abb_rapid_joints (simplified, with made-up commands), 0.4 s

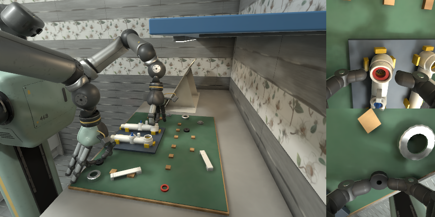R joints 134 29 -116 135 -61 25 -46, 368 -110 16, 0 0 -100, -49 -87 0, 20, tips 0 -21 129, 23 92 138, 0 16 130, -23 90 140. L joints 132 37 -124 111 -53 33 -102, 506 115 54, 0 -30 -95, -1 -95 30, 37, tips 0 28 129, 23 -100 131, 0 -26 130, -23 -103 129. Torso joints 553. Base. Camera 684 -533 397, -20 91 -37, 98 20 -2
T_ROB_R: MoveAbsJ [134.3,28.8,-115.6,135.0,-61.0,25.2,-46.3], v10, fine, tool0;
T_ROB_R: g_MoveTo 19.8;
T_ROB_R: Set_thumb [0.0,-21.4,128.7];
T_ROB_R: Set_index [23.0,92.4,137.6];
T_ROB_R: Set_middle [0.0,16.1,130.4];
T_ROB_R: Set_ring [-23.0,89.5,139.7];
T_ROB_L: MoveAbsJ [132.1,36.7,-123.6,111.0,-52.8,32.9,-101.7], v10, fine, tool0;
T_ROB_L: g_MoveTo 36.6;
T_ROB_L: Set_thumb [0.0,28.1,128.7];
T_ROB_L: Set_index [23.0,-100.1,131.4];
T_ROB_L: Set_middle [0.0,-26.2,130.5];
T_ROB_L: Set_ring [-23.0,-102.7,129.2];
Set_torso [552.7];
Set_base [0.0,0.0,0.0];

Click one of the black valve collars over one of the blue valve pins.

T_ROB_R: MoveAbsJ [134.2,29.0,-115.6,135.1,-60.9,25.0,-46.3], v10, fine, tool0;
T_ROB_R: g_MoveTo 4.9;
T_ROB_R: Set_thumb [0.0,-19.0,127.3];
T_ROB_R: Set_index [23.0,91.2,138.5];
T_ROB_R: Set_middle [0.0,11.1,128.0];
T_ROB_R: Set_ring [-23.0,91.5,138.7];
T_ROB_L: MoveAbsJ [132.1,36.8,-123.6,111.0,-52.8,32.9,-101.7], v10, fine, tool0;
T_ROB_L: g_MoveTo 25.4;
T_ROB_L: Set_thumb [0.0,20.4,128.7];
T_ROB_L: Set_index [23.0,-102.1,129.4];
T_ROB_L: Set_middle [0.0,-21.2,130.5];
T_ROB_L: Set_ring [-23.0,-102.7,129.4];
Set_base [0.0,0.1,0.0];
